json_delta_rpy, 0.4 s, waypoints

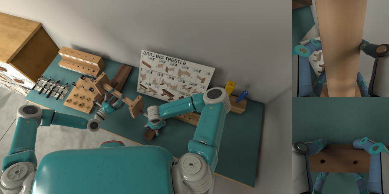R 314 -171 26, -1 -1 -100, 12 -99 1, 69, tips 0 -42 123, 40 0 123, 0 40 123, -38 0 123. L 470 31 161, 79 -61 -2, 44 54 71, 78, tips 0 48 123, 44 0 123, 0 -43 122, -49 0 122. Base. Camera 28 -166 1025, 44 4 -90, -4 -100 -7

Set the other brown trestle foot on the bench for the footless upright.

{"right": {"position": {"x": 0.1, "y": -0.4, "z": -2.7}, "rotation": {"roll": 0.1, "pitch": -0.1, "yaw": 0.1}, "grip": 0.43, "thumb": {"thumb_x": 0.0, "thumb_y": 27.8, "thumb_z": -8.7}, "index": {"index_x": -40.0, "index_y": 2.0, "index_z": -17.5}, "middle": {"middle_x": 1.0, "middle_y": -40.0, "middle_z": -17.0}, "ring": {"ring_x": 39.0, "ring_y": 2.0, "ring_z": -18.0}}, "left": {"position": {"x": -1.5, "y": 0.0, "z": 1.0}, "rotation": {"roll": -0.1, "pitch": 0.1, "yaw": 0.0}, "grip": 0.50, "thumb": {"thumb_x": 0.0, "thumb_y": -44.0, "thumb_z": -15.2}, "index": {"index_x": -60.2, "index_y": -4.0, "index_z": -36.0}, "middle": {"middle_x": 7.0, "middle_y": 57.0, "middle_z": -39.0}, "ring": {"ring_x": 54.9, "ring_y": -3.0, "ring_z": -28.0}}, "base": {"forward": -0.7, "left": 0.1, "turn_left": -0.1}}
